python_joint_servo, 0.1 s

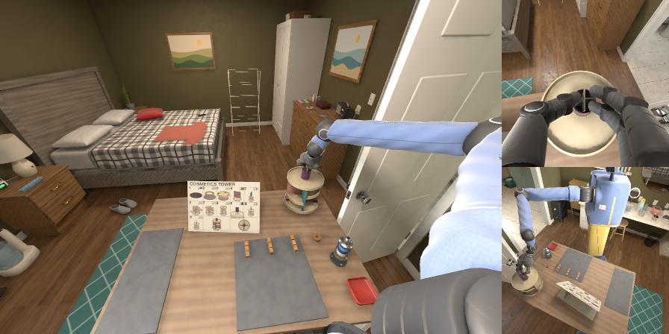R joints 106 77 -118 104 -59 -36 -125, 772 -738 326, 50 -40 -76, -58 -81 5, 12, tips 0 -18 176, 15 16 178, -15 17 178. Torso joints 880. Head -26 34. Camera 122 -70 916, 75 -35 -56, -43 -90 -2
arm.servo_j([1.853, 1.336, -2.051, 1.818, -1.033, -0.630, -2.186])
arm.gripper.move(0.012)
arm.move_thumb(0.000, -0.018, 0.176)
arm.move_index(0.015, 0.016, 0.178)
arm.move_middle(-0.015, 0.017, 0.178)
torso.move(0.880)
head.move(-0.446, 0.596)

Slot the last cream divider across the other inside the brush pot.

arm.servo_j([1.884, 1.345, -2.019, 1.849, -1.110, -0.624, -2.155])
arm.gripper.move(0.027)
arm.move_thumb(0.000, -0.028, 0.176)
arm.move_index(0.015, 0.026, 0.178)
arm.move_middle(-0.015, 0.026, 0.178)
